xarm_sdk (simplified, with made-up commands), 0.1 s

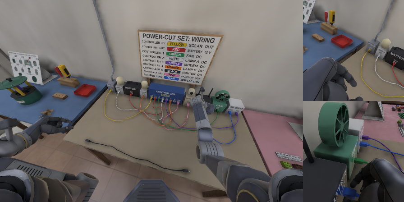R 643 -436 42, 53 -17 -83, -31 -95 -1, 11, tips 15 28 124, 15 65 126, 7 43 70, -10 40 62, -22 40 56. L 359 382 260, 45 -56 -70, -78 -62 0, 11, tips 15 -28 125, 15 -65 126, 6 -43 74, -10 -40 66, -22 -39 60. Base. Head 0 46. Camera 112 0 670, 70 0 -72, 0 -100 0
right.set_servo_cartesian([643.1, -435.5, 42.3, -179.5, -33.8, -18.2])
right.set_gripper_position(97)
right.move_thumb(15.5, 28.1, 124.1)
right.move_index(15.3, 65.5, 125.7)
right.move_middle(6.7, 42.7, 70.2)
right.move_ring(-9.8, 40.3, 62.0)
right.move_little(-21.5, 39.5, 56.2)
left.set_servo_cartesian([359.1, 381.5, 259.7, 179.8, -45.9, -51.4])
left.set_gripper_position(101)
left.move_thumb(15.0, -27.9, 124.6)
left.move_index(15.1, -65.5, 125.6)
left.move_middle(5.9, -43.3, 74.1)
left.move_ring(-10.1, -40.3, 65.7)
left.move_little(-21.7, -39.1, 59.7)
base.move(0.0, 0.0, 0.0)
head.move(0.0, 45.8)

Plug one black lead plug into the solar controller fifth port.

right.set_servo_cartesian([631.1, -428.6, 57.7, -179.5, -33.7, -18.7])
right.set_gripper_position(99)
right.move_thumb(15.6, 27.5, 124.1)
right.move_index(14.5, 65.4, 125.6)
right.move_middle(5.7, 43.7, 73.2)
right.move_ring(-9.8, 40.2, 63.6)
right.move_little(-22.0, 40.0, 57.5)
left.set_servo_cartesian([359.0, 381.6, 259.7, 179.9, -45.9, -51.4])
left.set_gripper_position(100)
left.move_thumb(14.8, -28.0, 124.6)
left.move_index(14.9, -65.2, 125.5)
left.move_middle(5.7, -43.4, 74.3)
left.move_ring(-10.2, -40.4, 65.4)
left.move_little(-21.5, -39.1, 59.7)
base.move(0.1, 0.0, 0.0)
